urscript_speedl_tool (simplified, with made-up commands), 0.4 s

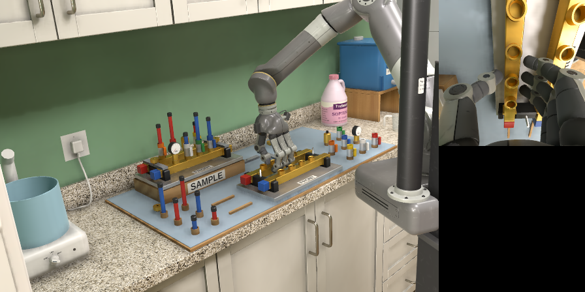R 136 554 1462, 6 100 -3, 65 -6 -76, 32, tips 0 -29 176, 30 28 178, 0 27 178, -30 26 178. Camera 1502, -3 31 95, 100 9 0

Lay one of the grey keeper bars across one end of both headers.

speedl(in_tool([0.025, -0.019, -0.083, 0.00, 0.00, 0.00]), a=5)
rq_move(199)
set_thumb([0.000, 0.000, 0.000])
set_index([0.000, 0.000, 0.000])
set_middle([0.000, 0.000, 0.000])
set_ring([0.000, 0.000, 0.000])
